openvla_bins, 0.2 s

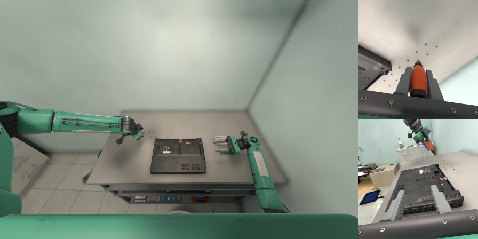R 227 163 731, -99 9 8, -1 -72 69, 50. L -259 89 789, 0 27 96, -62 -76 21, 26. Base. Head 0 46. Camera 758, 0 -69 -72

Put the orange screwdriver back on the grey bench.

128 128 128 128 128 128 116 129 128 128 128 128 128 0 128 128 128 128 128
